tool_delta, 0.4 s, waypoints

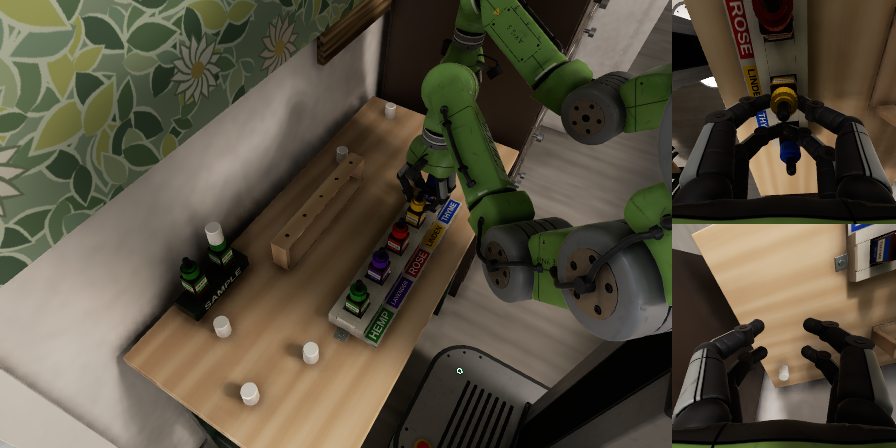R 271 624 846, 0 100 0, -75 0 -67, 43, tips 18 -29 146, 18 30 146, -18 29 146, -18 -29 147. L 190 677 614, 0 100 -1, -77 0 63, 22, tips 18 18 146, 18 -19 146, -18 -6 142, -18 4 141. Base. Camera 763, 1 78 62, 100 -2 0

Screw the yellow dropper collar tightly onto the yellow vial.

R500500500500500500499t500499500i500500500m500499500r500500500 L508485500500500610485t500474488i500538480m500522487r500478487
